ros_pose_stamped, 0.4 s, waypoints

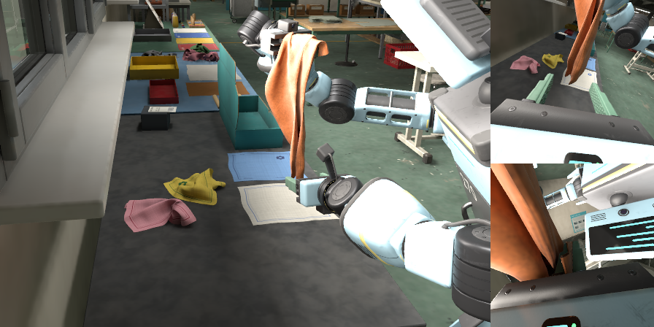R 480 -77 510, -66 75 -8, -75 -66 1, 4. L 486 35 255, 35 -91 -23, -93 -36 -1, 70. Base. Camera 553 1015 710, 6 -92 -40, -100 -7 2
right_pose: {position: {x: 0.4798, y: -0.0766, z: 0.5098}, orientation: {x: -0.670, y: 0.306, z: 0.618, w: 0.276}}
right_gripper: {position: 0.0044}
left_pose: {position: {x: 0.4860, y: 0.0352, z: 0.2553}, orientation: {x: 0.645, y: -0.446, z: 0.512, w: 0.350}}
left_gripper: {position: 0.0696}
base: {forward: 0.0000, left: 0.0000, turn_left: 0.000}

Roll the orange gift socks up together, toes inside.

right_pose: {position: {x: 0.4797, y: -0.0765, z: 0.5098}, orientation: {x: -0.668, y: 0.310, z: 0.616, w: 0.280}}
right_gripper: {position: 0.0000}
left_pose: {position: {x: 0.4935, y: 0.0140, z: 0.2500}, orientation: {x: 0.644, y: -0.446, z: 0.513, w: 0.350}}
base: {forward: 0.0000, left: -0.0001, turn_left: 0.000}
